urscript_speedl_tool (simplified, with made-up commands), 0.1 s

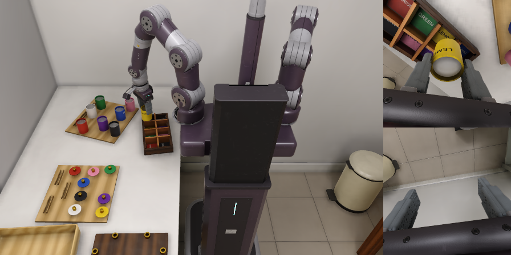R 456 960 1243, 0 100 0, -100 0 -1, 94. L -203 928 1165, 7 100 5, -63 0 77, 48. Base. Camera 1072, 1 67 74, 100 -1 0

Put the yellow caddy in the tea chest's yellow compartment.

right: speedl(in_tool([0.000, 0.000, 0.000, 0.00, 0.00, 0.00]), a=5)
right: rq_move(0)
left: speedl(in_tool([-0.018, -0.033, 0.008, 0.00, 0.00, 0.00]), a=5)
left: rq_move(138)
set_base([0.000, 0.000, 0.00])
